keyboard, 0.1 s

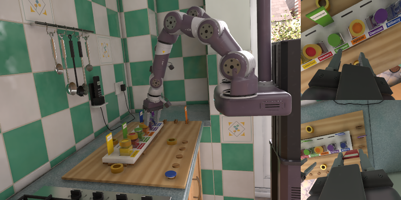R 12 158 1405, -26 96 9, 29 -1 96, 49. L -24 310 1117, -18 95 25, 80 0 60, 54. Base. Camera 443, -2 18 98, 100 10 0

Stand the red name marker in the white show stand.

R> a13 r5 s23 x10 L> d3 s26 z3
